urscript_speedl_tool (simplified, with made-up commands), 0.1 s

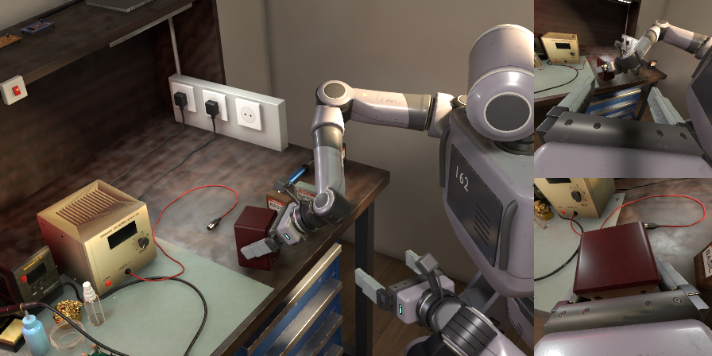R -95 943 1189, -79 55 28, 33 -1 94, 94. L 148 796 894, -44 15 89, 90 5 44, 94. Camera 1001, -4 55 83, 100 8 0

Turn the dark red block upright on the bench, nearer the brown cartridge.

right: speedl(in_tool([0.003, -0.001, 0.020, -0.01, 0.64, -0.01]), a=5)
right: rq_move(0)
left: speedl(in_tool([0.000, 0.000, 0.000, 0.00, 0.00, 0.00]), a=5)
left: rq_move(0)
